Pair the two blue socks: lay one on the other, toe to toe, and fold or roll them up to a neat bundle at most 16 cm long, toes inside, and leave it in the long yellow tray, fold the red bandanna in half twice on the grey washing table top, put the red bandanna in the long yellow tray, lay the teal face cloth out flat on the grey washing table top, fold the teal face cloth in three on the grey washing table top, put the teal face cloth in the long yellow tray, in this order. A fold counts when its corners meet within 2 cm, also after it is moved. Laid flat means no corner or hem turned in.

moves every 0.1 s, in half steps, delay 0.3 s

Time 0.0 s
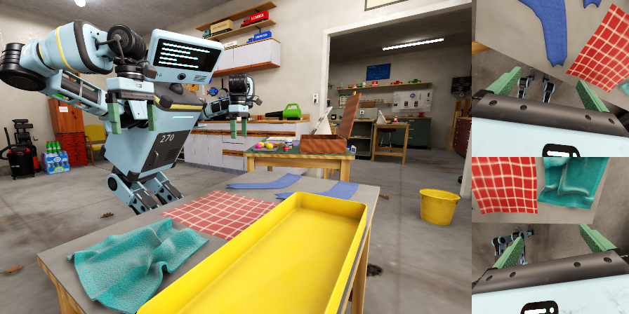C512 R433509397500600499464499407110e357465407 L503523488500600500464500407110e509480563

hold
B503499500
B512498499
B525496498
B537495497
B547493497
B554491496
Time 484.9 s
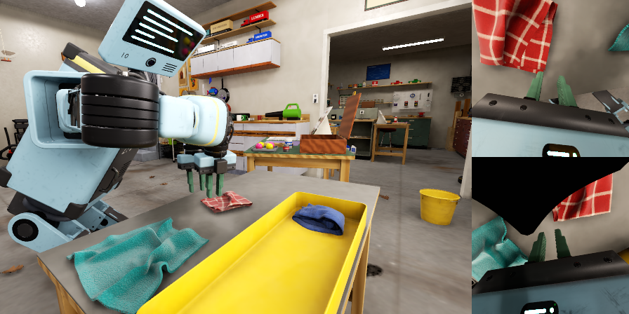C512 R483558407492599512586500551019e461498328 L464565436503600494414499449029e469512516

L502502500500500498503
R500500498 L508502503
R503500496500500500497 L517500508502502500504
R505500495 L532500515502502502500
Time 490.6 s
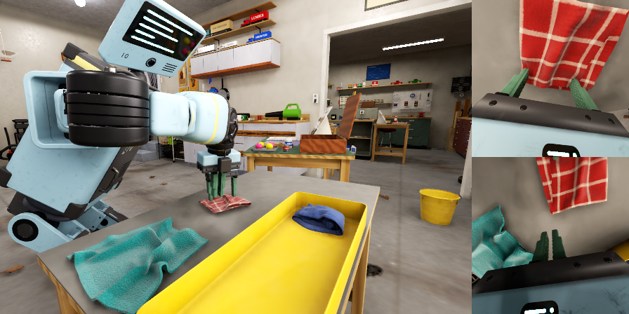C512 R486557402492599512586500551009e458498326 L485576445500600500411500454082e469515520

L498506500500500500505
L496506499
L494504497500500500505
L494506497
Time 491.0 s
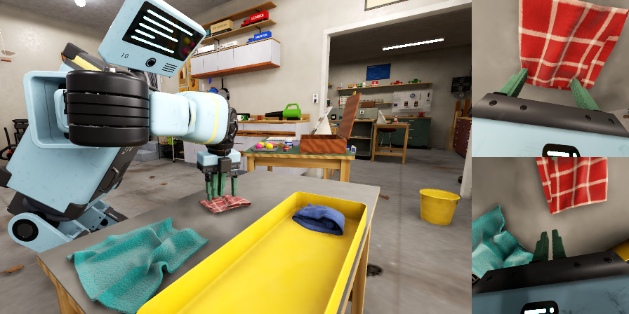C512 R486557402492599512586500551009e458498326 L485576445500600500411500454090e469515520

L494506497502500500505
L492504497
L492506497500500500505
L494506497
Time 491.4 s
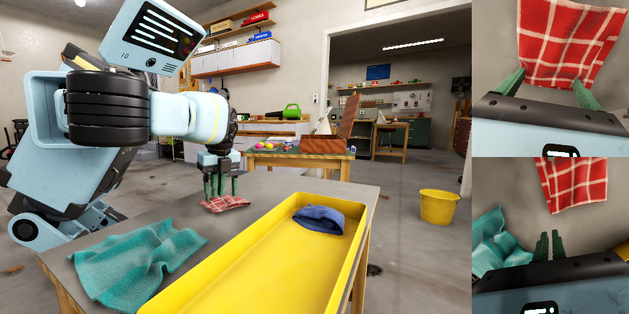C512 R486557402492599512586500551009e458498326 L484576445500600500411500454099e469516520

L494504499
hold
L496506499
hold
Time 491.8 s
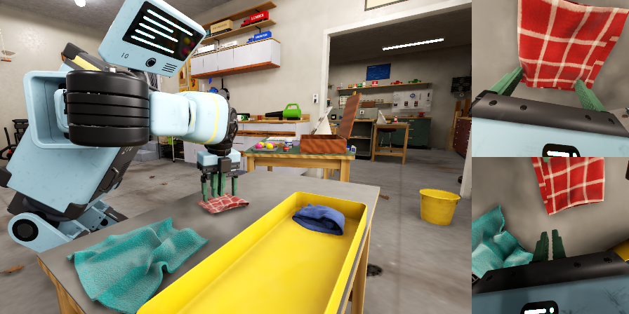C512 R486557402492599512586501551009e458498326 L483576444499600500411499454104e468516519

hold
L500502500
L500498500502502498497
L502492500
L504484503500502498492
L509480505
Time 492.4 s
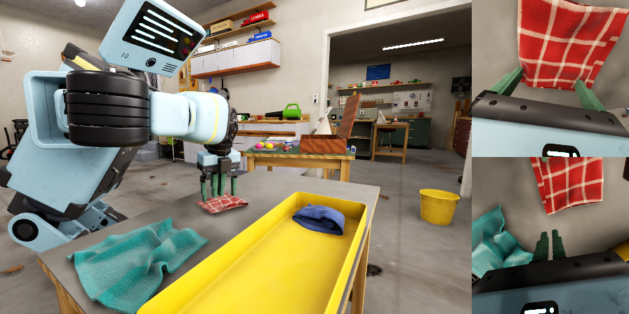C512 R486557402492599512586501551009e458498326 L483576444499600500411499454104e468516519

L513482508500500498492
L517488508
L519494511500500500497
L515498510
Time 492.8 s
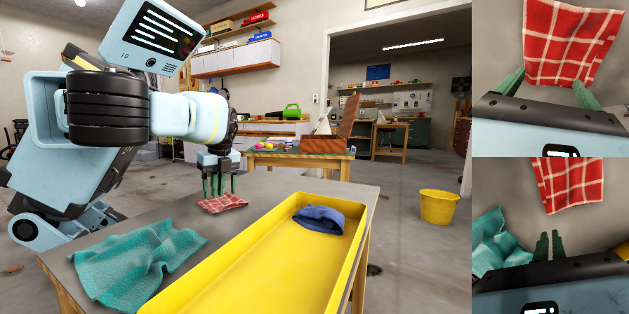C512 R486557402492599512586500551009e458498326 L484573445500600500411500455089e469514520

L509498507
L506500503
hold
hold
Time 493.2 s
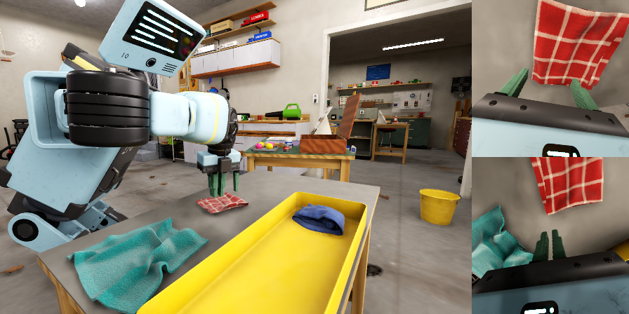C512 R486557402492599512586501551009e458498326 L487571447500600500411501455084e469513521

hold
L496502497500496500504
L494506497500492500511
L493510495500490500500
L493514495500490500500
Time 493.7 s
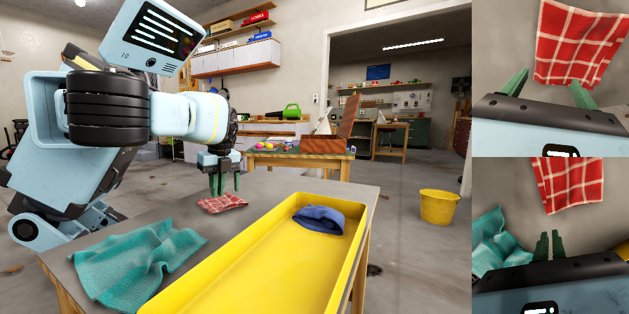C512 R486557402492599512586501551009e458498326 L488571447500600500411501454084e469513521

L495516495500492500500
L496516497
L498512498
L500508500
